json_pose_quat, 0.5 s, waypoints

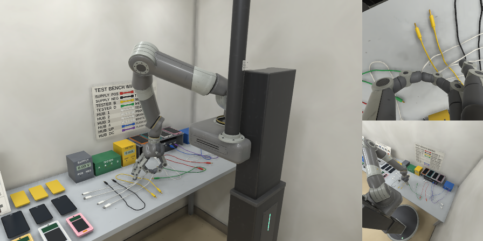R 427 154 60, 2 7 -100, 40 91 7, 0, tips 0 -13 159, 30 96 176, 0 6 159, -30 95 176. Base. Camera -559 854 721, 71 -64 -30, -67 -74 1
{"arm": {"position": [0.427, 0.154, 0.060], "rotation": [0.003, 0.206, 0.978, 0.036], "gripper": 0.000, "thumb": [0.000, -0.013, 0.159], "index": [0.030, 0.096, 0.176], "middle": [0.000, 0.006, 0.159], "ring": [-0.030, 0.095, 0.176]}, "base": [0.000, 0.000, 0.000]}

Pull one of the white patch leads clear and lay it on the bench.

{"arm": {"position": [0.428, 0.151, 0.081], "thumb": [0.000, 0.002, 0.149], "index": [0.030, 0.095, 0.177], "middle": [0.000, -0.015, 0.146], "ring": [-0.030, 0.094, 0.176]}}
